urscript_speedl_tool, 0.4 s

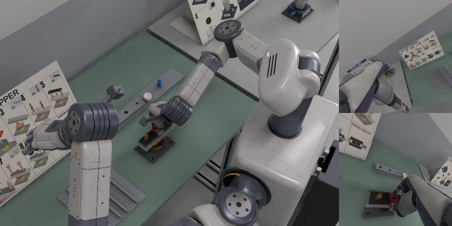R 35 1329 1049, -1 100 -1, -42 0 91, 14, tips 14 26 124, 15 65 125, 6 45 63, -10 43 56, -22 42 51. L -177 887 619, 0 100 0, 87 0 -49, 96, tips 15 12 123, 21 -106 124, 4 -106 125, -13 -107 122, -28 -104 102. Base. Camera 1435, 5 76 64, 100 -6 0

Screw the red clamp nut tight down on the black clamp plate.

speedl(in_tool([-0.001, -0.002, -0.002, 0.00, 0.00, 1.07]), a=5) # right
rq_move(255) # right
set_thumb([0.000, 0.000, 0.000]) # right
set_index([0.000, 0.000, 0.000]) # right
set_middle([0.000, 0.000, 0.000]) # right
set_ring([0.000, 0.000, 0.000]) # right
set_little([0.000, 0.000, 0.000]) # right
speedl(in_tool([0.000, 0.000, 0.000, 0.00, 0.00, 0.00]), a=5) # left
rq_move(0) # left
set_thumb([0.000, 0.000, 0.000]) # left
set_index([0.000, 0.000, 0.000]) # left
set_middle([0.000, 0.000, 0.000]) # left
set_ring([0.000, 0.000, 0.000]) # left
set_little([0.000, 0.000, 0.000]) # left
set_base([0.000, 0.000, 0.000])
